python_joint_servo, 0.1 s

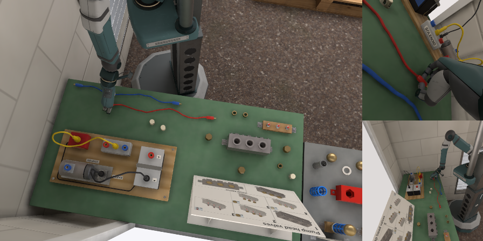R joints -51 44 132 -35 -25, 342 349 -2, 26 -9 -96, 32 95 0, 0, tips 17 35 105, 20 58 107, 7 43 72. Torso joints 700. Base. Camera 127 849 1174, -7 -29 -96, -97 23 1
arm.servo_j([-0.893, 0.761, 2.297, -0.610, -0.442])
arm.gripper.move(0.000)
arm.move_thumb(0.017, 0.035, 0.105)
arm.move_index(0.020, 0.058, 0.107)
arm.move_middle(0.007, 0.043, 0.072)
torso.move(0.700)
base.move(0.000, 0.000, 0.000)

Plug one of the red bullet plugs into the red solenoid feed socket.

arm.servo_j([-0.894, 0.757, 2.299, -0.608, -0.441])
arm.move_thumb(0.020, 0.051, 0.097)
arm.move_index(0.022, 0.041, 0.097)
arm.move_middle(0.006, 0.043, 0.069)
